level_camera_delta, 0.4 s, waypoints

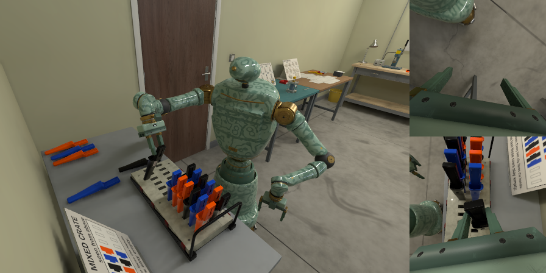R -170 495 731, 30 87 -38, -61 -14 -78, 35. L 404 888 761, 0 100 0, 86 0 -51, 110. Base. Camera 1515, 3 49 87, 100 -6 0

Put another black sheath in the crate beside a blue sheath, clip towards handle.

R550498453496524475490 L500500500 B500500500
